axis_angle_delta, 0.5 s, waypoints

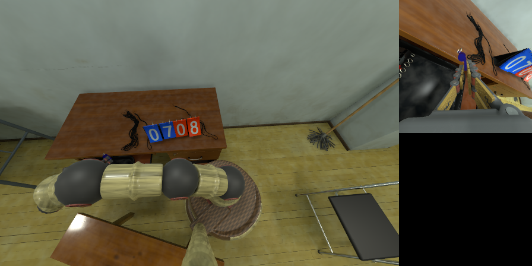R 570 420 167, 52 -64 -56, -30 -75 59, 6. Base. Camera 28 157 937, 39 -32 -86, -63 -78 1

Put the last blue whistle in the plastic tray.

position: -1.6 5.6 -11.4; rotation: -0.67 0.55 0.50 44.9; gripper: 0.4
base: 0.0 0.0 0.0
